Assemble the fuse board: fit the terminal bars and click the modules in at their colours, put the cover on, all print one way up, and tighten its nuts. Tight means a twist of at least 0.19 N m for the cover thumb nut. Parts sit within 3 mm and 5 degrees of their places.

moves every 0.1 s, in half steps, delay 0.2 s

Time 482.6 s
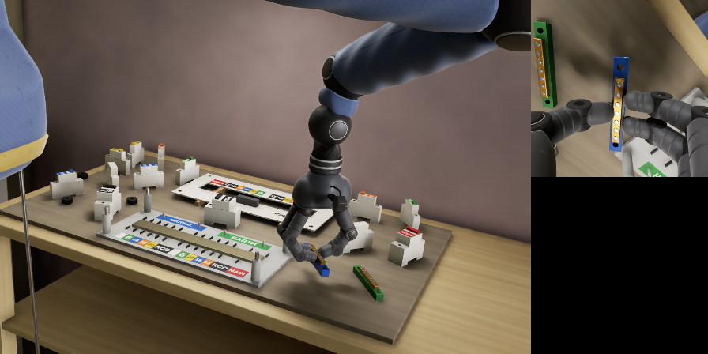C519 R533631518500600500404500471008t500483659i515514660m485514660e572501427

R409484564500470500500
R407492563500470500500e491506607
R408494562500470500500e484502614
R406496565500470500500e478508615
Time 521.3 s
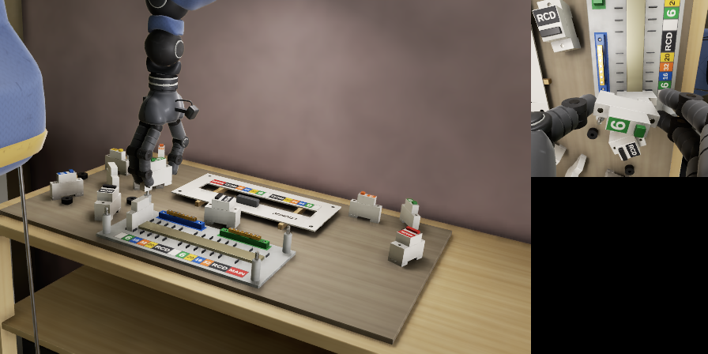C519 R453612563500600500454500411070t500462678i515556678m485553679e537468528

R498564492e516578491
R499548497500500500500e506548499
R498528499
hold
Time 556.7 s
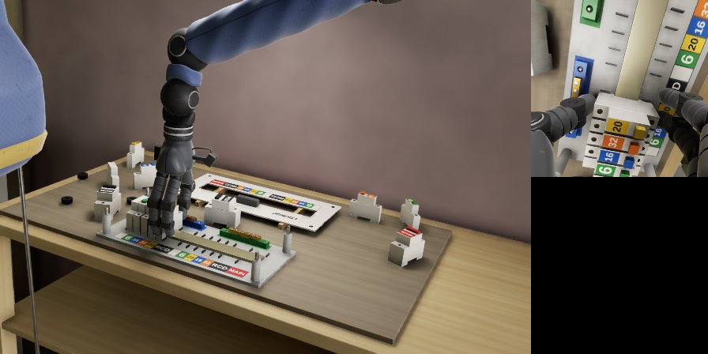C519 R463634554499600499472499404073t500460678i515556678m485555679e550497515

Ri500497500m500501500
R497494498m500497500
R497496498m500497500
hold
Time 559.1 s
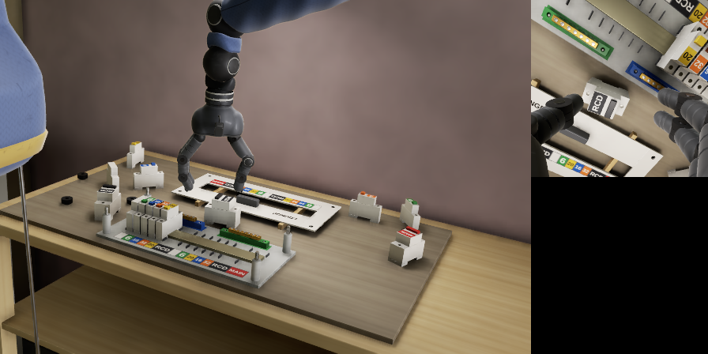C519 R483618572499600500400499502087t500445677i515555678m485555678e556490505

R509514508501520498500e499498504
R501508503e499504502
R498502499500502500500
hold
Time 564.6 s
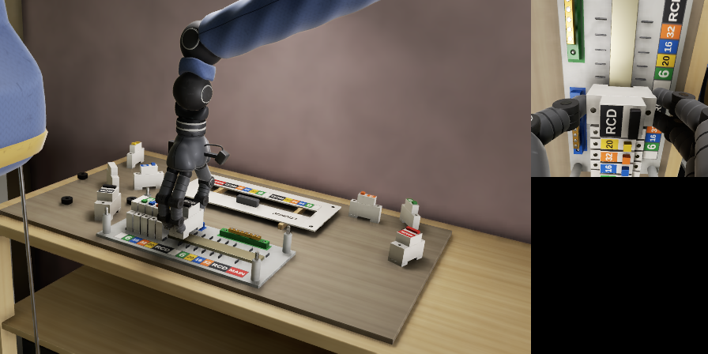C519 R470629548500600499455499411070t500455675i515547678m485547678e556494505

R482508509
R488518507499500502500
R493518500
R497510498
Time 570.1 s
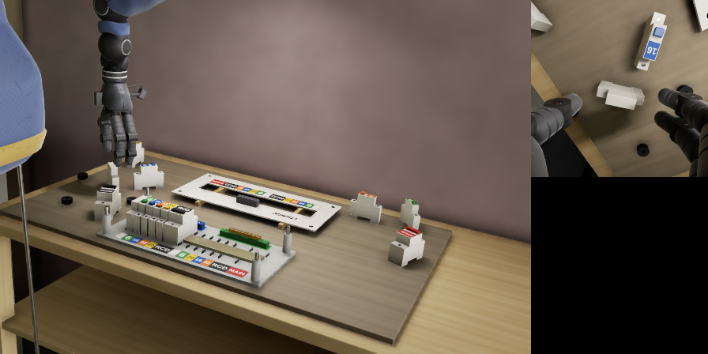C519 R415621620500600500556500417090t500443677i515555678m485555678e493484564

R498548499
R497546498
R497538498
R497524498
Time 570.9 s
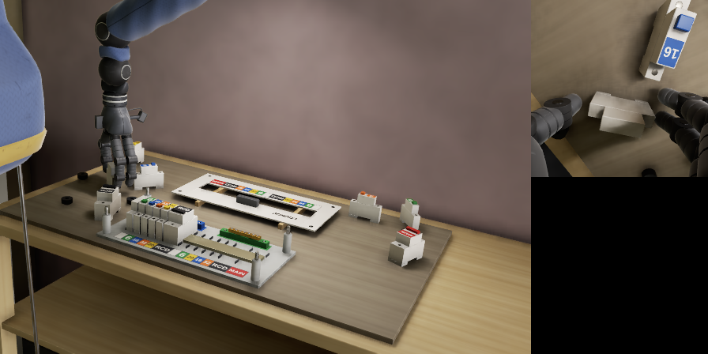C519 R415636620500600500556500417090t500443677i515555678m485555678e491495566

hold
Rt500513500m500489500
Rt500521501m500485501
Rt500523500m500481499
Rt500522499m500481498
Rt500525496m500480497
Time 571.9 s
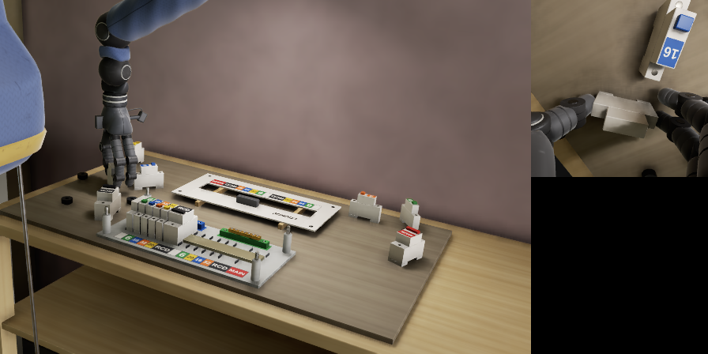C519 R415635620500600500556500417070t500461678i515555678m485552679e491495565

hold
R497496498
R497492498
R498486499
R498476499500502500500
R502458494
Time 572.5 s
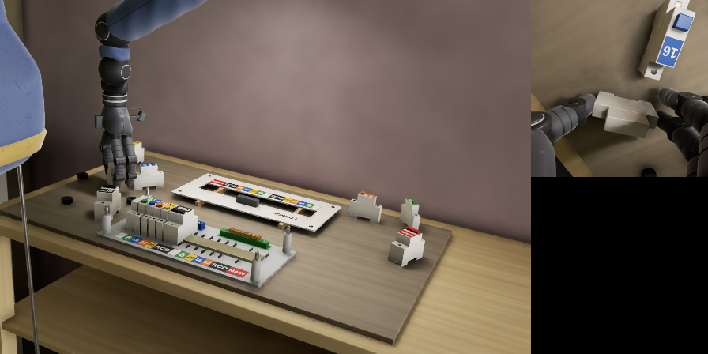C519 R415635620500600500556500417070t500461679i515555678m485553679e491495565

R507440486500504500500
R523430470500510500500e541454479
R541428450500516500500e558452467
R552434436500522500500e569460457
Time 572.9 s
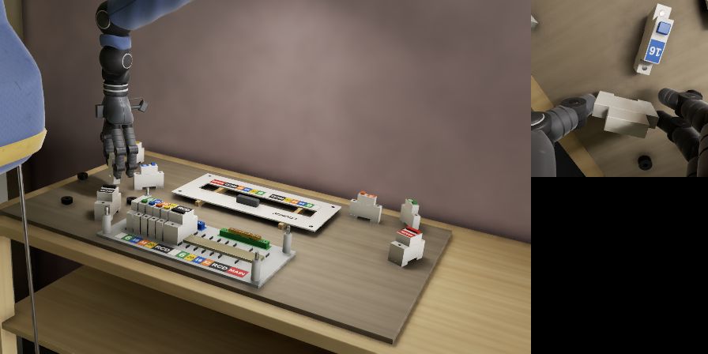C519 R416628619500600500555500417070t500461679i515555678m485553679e495489564

R560448425498526499500
R565460421497528501500
R567470417497528501500
R569480414498528499500
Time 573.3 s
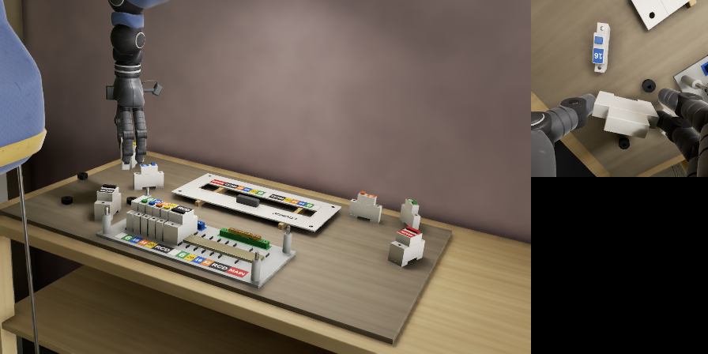C519 R427613606500600501541501409070t500461679i515555678m485553679e510479554

R569488414498528499500e577494431
R569494414497530501500e575496427
R569496414497530501500
R569498414498528499500
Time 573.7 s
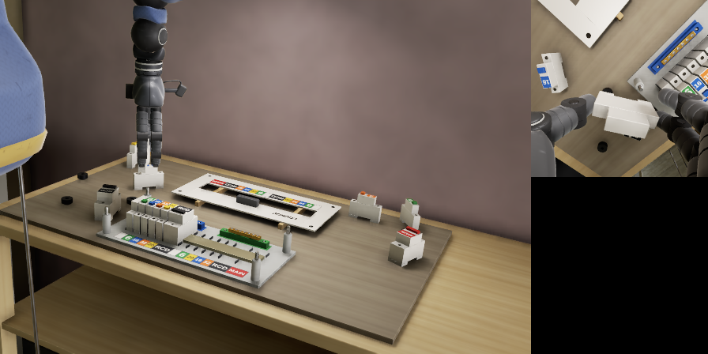C519 R443608587500600501520501402070t500461679i515555678m485553679e529477539

R569498414498528499500
R569498414498528499500e564502411
R569498414498528499500
R568500416498528499500
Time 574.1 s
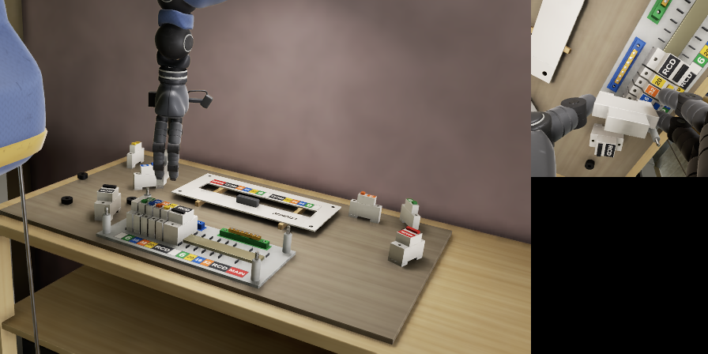C519 R459608568499600501498501400070t500461679i515555678m485553679e545478520

R566508419498528499500
R546540442497520501500e538530429
R524572468498512499500e516546472
R509576487e503552499
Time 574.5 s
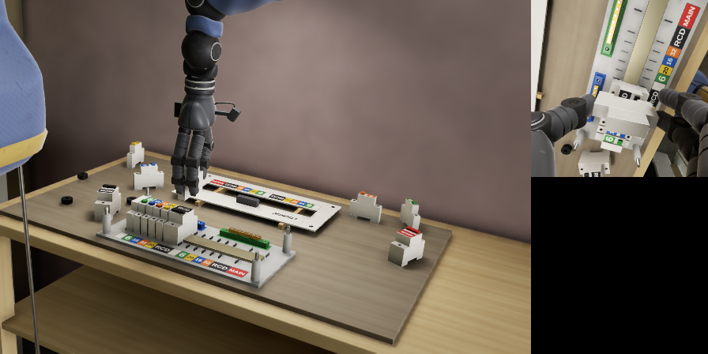C519 R475609550500600501476501403070t500461679i515555678m485553679e559480498

R499564497
R497544498
R498524496
R497508498
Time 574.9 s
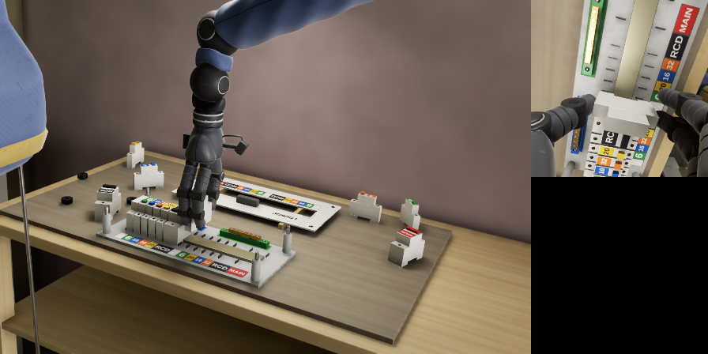C519 R479623546500600500471500404070t500461679i515555678m485553679e560490496

hold
hold
hold
hold
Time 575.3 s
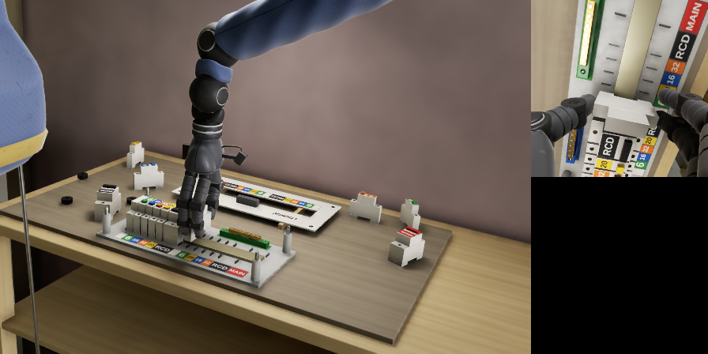C519 R478629545500600500471500404070t500461679i515555678m485553679e560492497

R491496503501498503500
R484498506
R484508506
R488518504502498501500e497510505
R492518502
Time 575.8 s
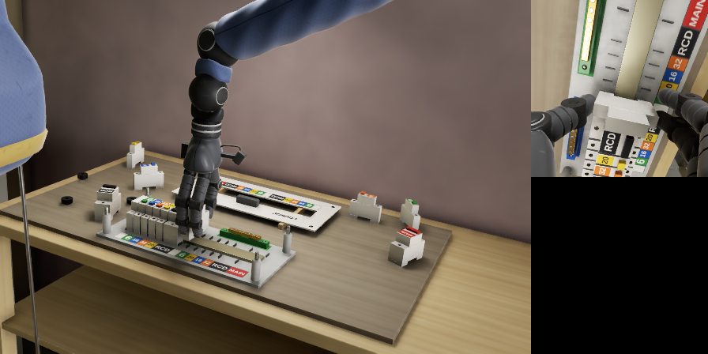C519 R477629546499600500472500404070t500461679i515555678m485553679e560493497

R497512501
R499508497
R498508499
R498512499
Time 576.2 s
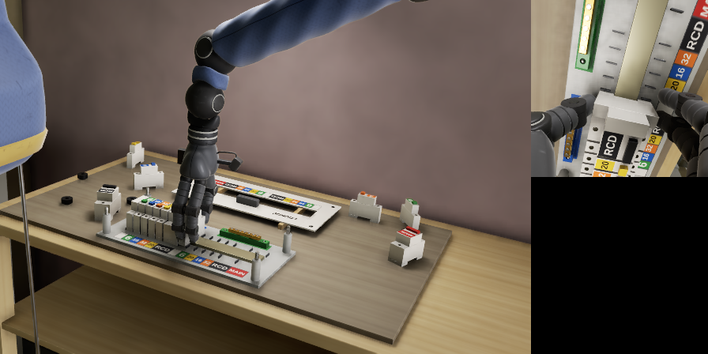C519 R475633547498600501473500404070t500461679i515555678m485553679e559495499

R498512499
hold
R498510496
hold
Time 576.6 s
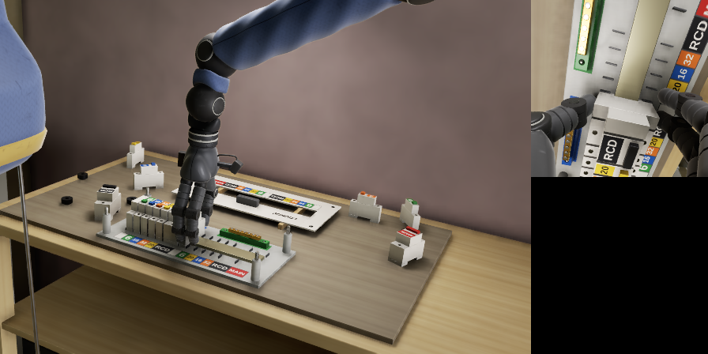C519 R475634547498600501473500404070t500462678i515555678m485553679e559496499

hold
R498504496t500509498m500486499
R498500496t500499500m500499500
R497498498t500499500i500502500m500501500
R497496498t500498500i500503500m500502500
R496490495t500497500i500504500m500503500
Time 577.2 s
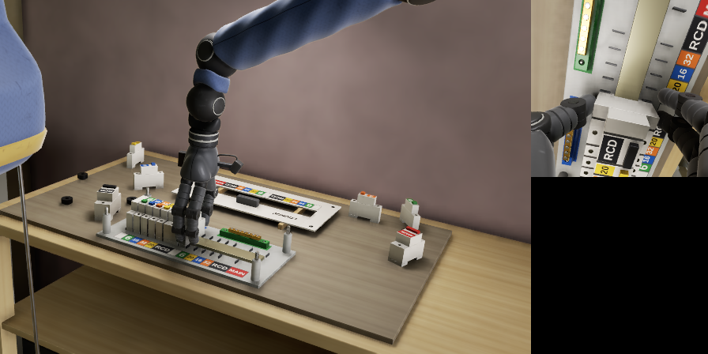C519 R475634547498600501472500404071t500461678i515555678m485554679e559496499

R496482492i500501500
Rt500498500i500498500m500501500
Rm500498500
hold
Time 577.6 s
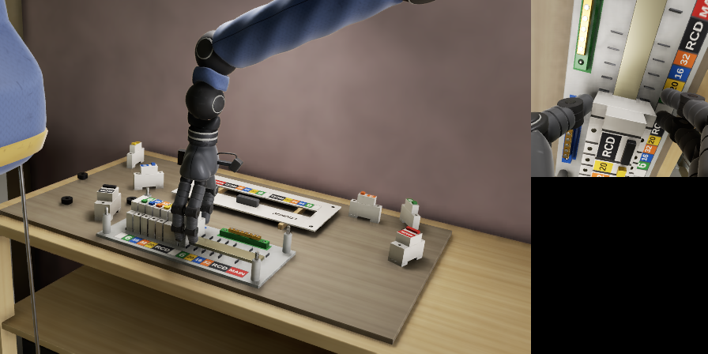C519 R475632547498600501472500404078t500457678i515558678m485557679e559495498

hold
hold
R498486499t500501501
R500476500
R511464505500498500500
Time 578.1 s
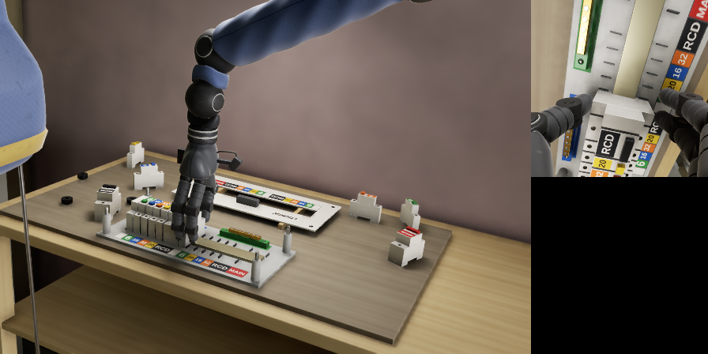C519 R475632546498600501473500404077t500456678i515556678m485555679e559494498

R528454512500496500500t500494499
R556454521500492500500t500491498e519464453
R579462529498488499500t500490498e519468450
R594476536498486499500t500493499e519476450
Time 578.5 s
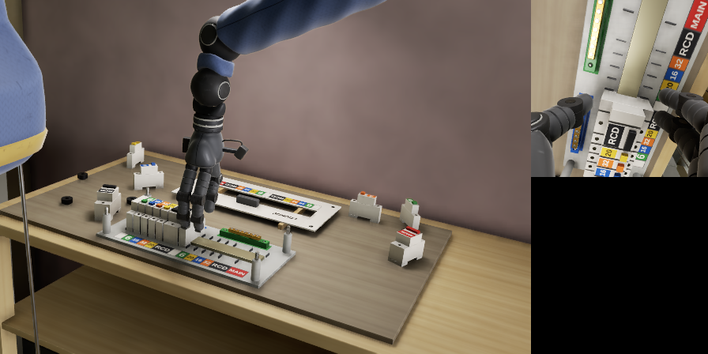C519 R479625548498600501474501403078t500455679i515556678m485555679e561490494

R599486539500486500500t500495499m500500499
R601496539501486498500
R601498539499486497500
R601496539499486497500m500501500e507492478
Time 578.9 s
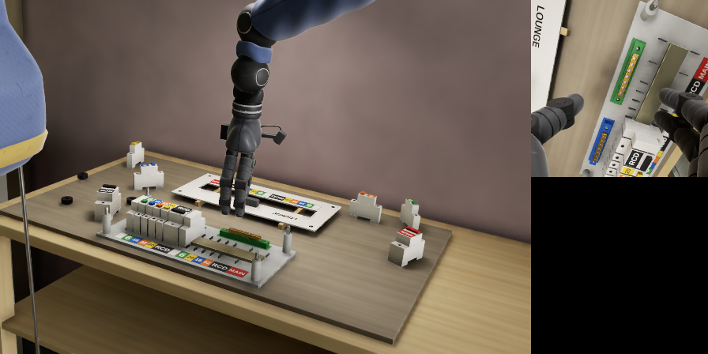C519 R499619555497600500484500401088t500445677i515556678m485555678e565484484

R599496539501486498500e503490488
R600496538501486498500
R601496536501486498500
R601498536502486497500
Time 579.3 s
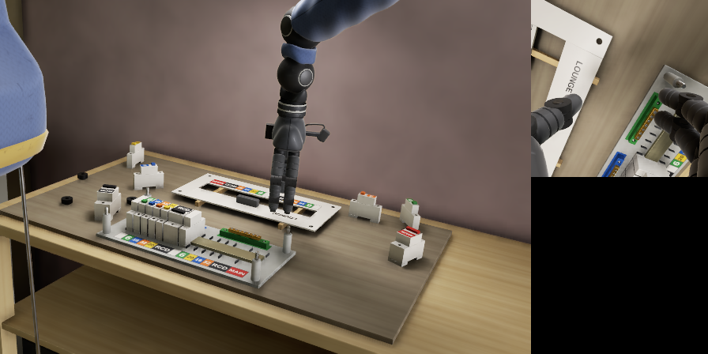C519 R522619565498600500495500400090t500443677i515556678m485555678e566482479

R601496539502484497500
R600496538501486498500e492498523
R601496539499486497500
R600496541501484496500
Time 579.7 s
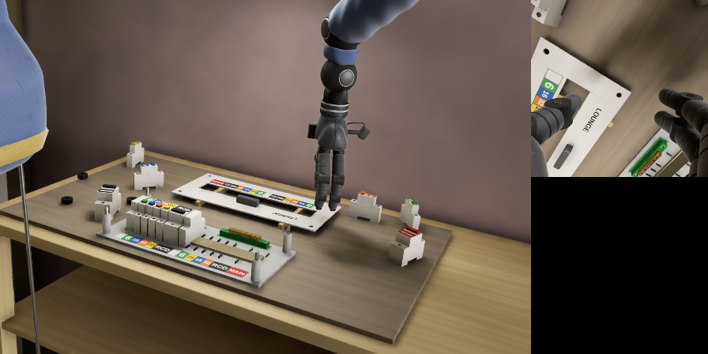C519 R545619573498600500507500400090t500443677i515556678m485555678e566482479

R600494541502486497500e492524526
R600496538502486497500e489530534
R599498535501486498500e484524545
R597496538501486498500e477516559
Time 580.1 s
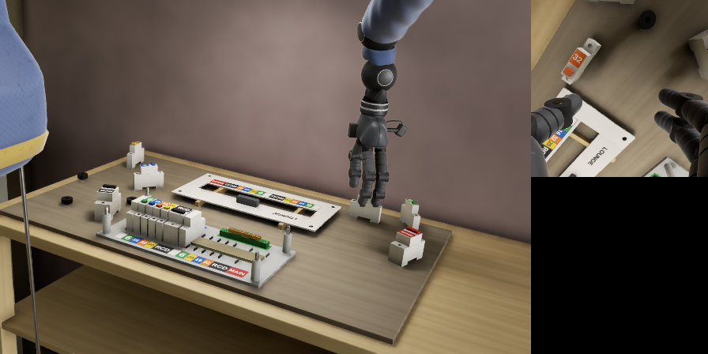C519 R566619581498600500517500401090t500443677i515556678m485555678e564483485

R591498537501486496500e477532559
R577494532501488496500e475540555
R559500520499492497500
R535502512
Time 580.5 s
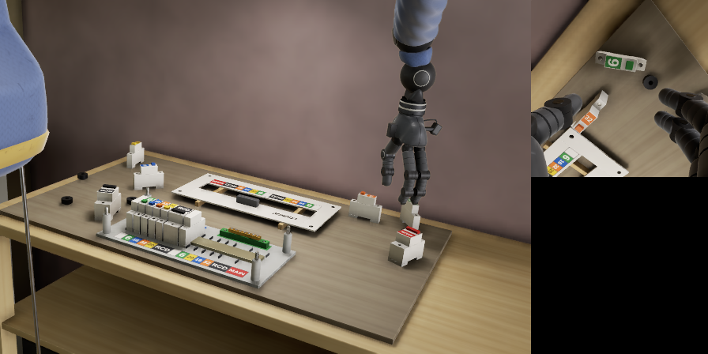C519 R591619591498600500529501404090t500443677i515556678m485555678e561487495

R516506506502498497500
R503502502
R498498499
hold
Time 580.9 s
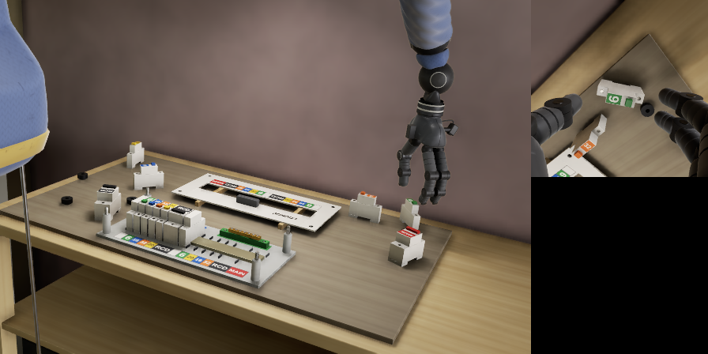C519 R601620594499600500533500406090t500443677i515556678m485555678e558491501

hold
R496508499
R496522499
R496538499
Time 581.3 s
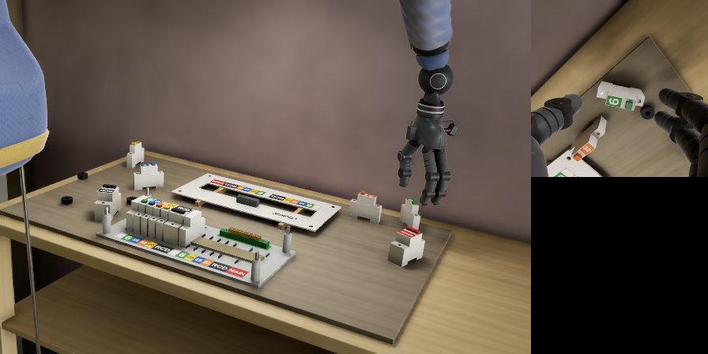C519 R601621594500600501533501406090t500443677i515556678m485555678e558491501

R497548498
R498546499
R497534498
R497520498
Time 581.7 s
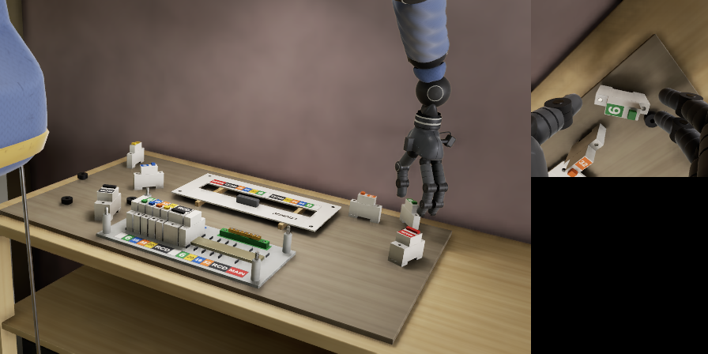C519 R601629595500600500533500406090t500443677i515556678m485555678e556496504

R497510498
R497502498
R497498498
hold
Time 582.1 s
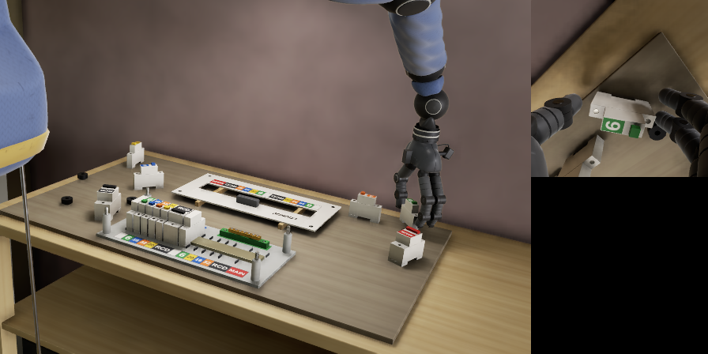C519 R601635595500600500533501406090t500443677i515556678m485555678e555500505

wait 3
R497494498
R498494496
hold
hold
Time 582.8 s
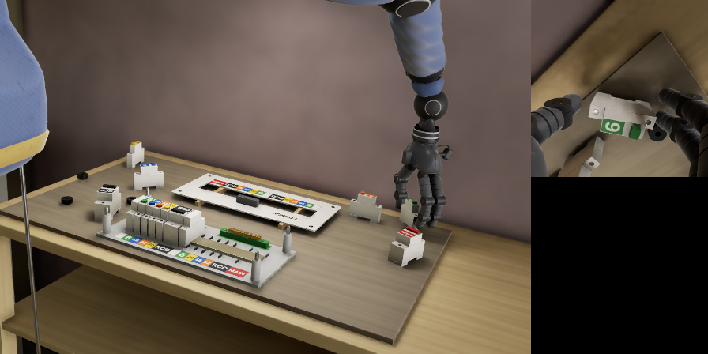C519 R601636595500600501533501406090t500443677i515556678m485555678e555500505

hold
Rt500523500m500483500
Rt500520501m500487502
Rt500522499m500481498
Rt500524497m500480497
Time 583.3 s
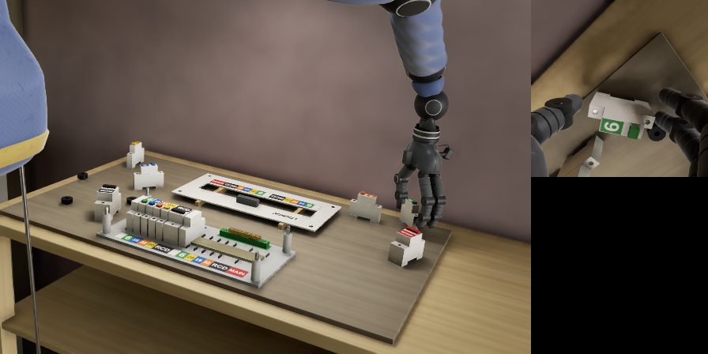C519 R601636595500600501533501406084t500448677i515556678m485552678e556500505

Rt500525496m500479497
Rt500523496
Rt500519496m500474497
hold
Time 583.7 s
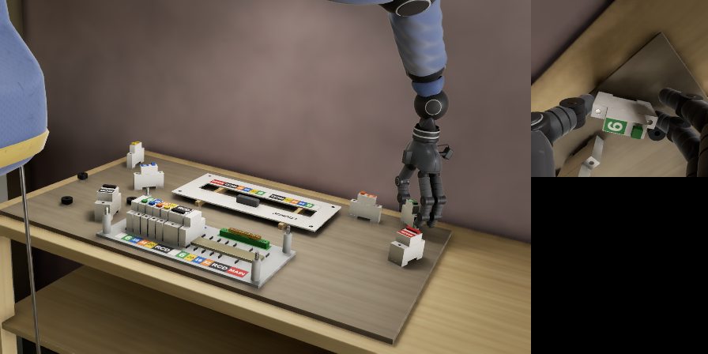C519 R601635595500600501533501406071t500461678i515556678m485552679e556500505

hold
R497494498
R497490498
R497482498
R492470497
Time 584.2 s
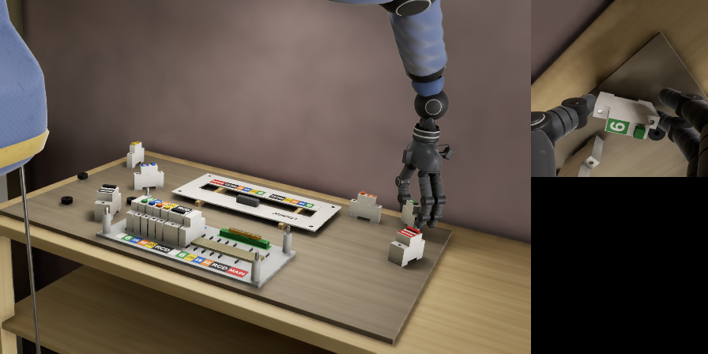C519 R601635594500600500533500406070t500462678i515556678m485553679e556500505

R483454493
R473440487500504500500
R447434474500508500500
R421440467499512502500
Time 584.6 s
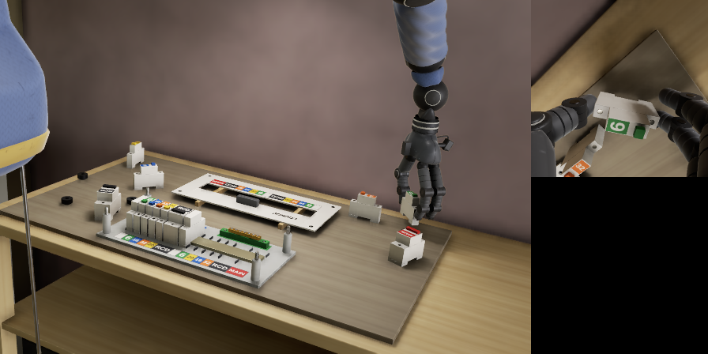C519 R599628594500600501533501406070t500462678i515556678m485553679e557496502

R407454459499514502500
R401466458499516502500e518484452
R397480456499516502500e514490457
R395490456499516502500e511502466
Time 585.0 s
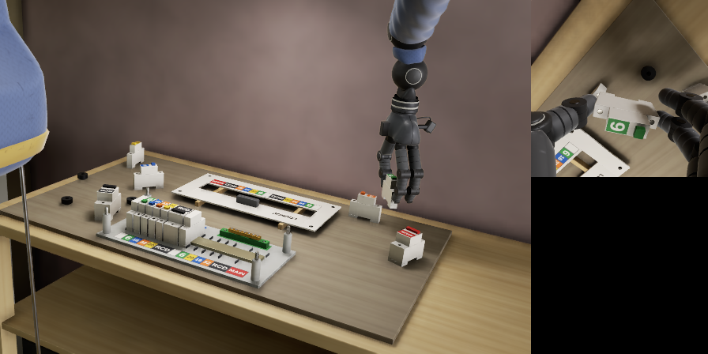C519 R582617586501600501524501403070t500462678i515556678m485553679e564488487

R394496453498516503500e512504467
R393496455498516503500
R393500455499516502500
R394502453499516502500
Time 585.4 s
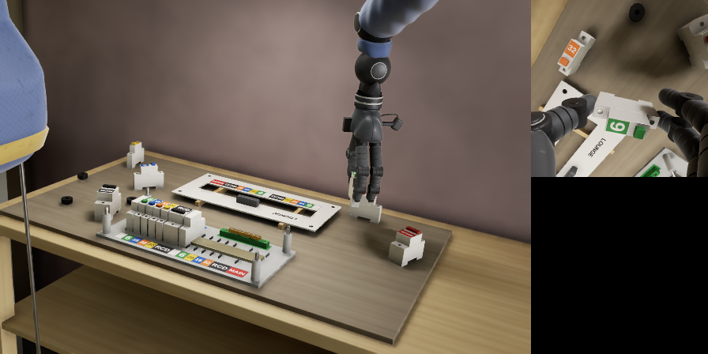C519 R563615578501600501513501401070t500462678i515556678m485553679e567486477

R394498453499516502500
R393496455499516502500
R393498455499516502500e499504497
R396500454499516502500
